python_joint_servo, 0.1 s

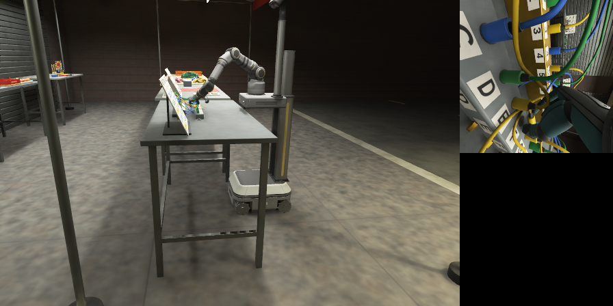R joints -24 54 12 85 -77 62 76, 540 130 866, -7 -64 -77, 99 -11 0, 13, tips 12 21 105, 12 58 106, 5 36 62. Torso joints 576. Base. Camera 610 2263 1203, -15 -94 -31, -99 15 2
arm.servo_j([-0.425, 0.934, 0.202, 1.489, -1.343, 1.080, 1.319])
arm.gripper.move(0.013)
arm.move_thumb(0.012, 0.021, 0.105)
arm.move_index(0.012, 0.058, 0.106)
arm.move_middle(0.005, 0.036, 0.062)
torso.move(0.576)
base.move(0.000, 0.000, 0.000)

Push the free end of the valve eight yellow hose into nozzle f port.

arm.servo_j([-0.425, 0.934, 0.202, 1.490, -1.344, 1.079, 1.320])
arm.gripper.move(0.004)
arm.move_thumb(0.012, 0.027, 0.105)
arm.move_index(0.013, 0.051, 0.106)
